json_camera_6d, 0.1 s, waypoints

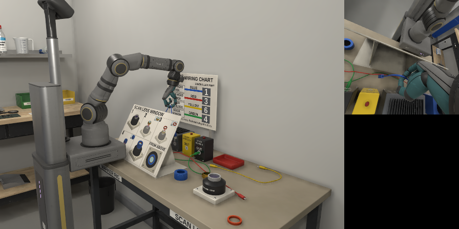R 7 -38 1441, 42 88 24, -90 43 -3, 0, tips 13 37 91, 16 43 92, 6 38 52. Base. Camera 531, 0 -98 -21
{"arm": {"position": [0.007, -0.038, 1.441], "rotation": [0.129, 0.206, -0.970, -0.900, 0.434, -0.027], "gripper": 0.000, "thumb": [0.013, 0.037, 0.091], "index": [0.016, 0.043, 0.092], "middle": [0.006, 0.038, 0.052]}, "base": [0.000, 0.000, 0.000]}

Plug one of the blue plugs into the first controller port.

{"arm": {"position": [0.007, -0.037, 1.441], "rotation": [0.129, 0.206, -0.970, -0.901, 0.433, -0.028], "gripper": 0.001, "thumb": [0.018, 0.057, 0.075], "index": [0.021, 0.023, 0.074], "middle": [0.006, 0.038, 0.052]}, "base": [0.000, 0.001, 0.000]}
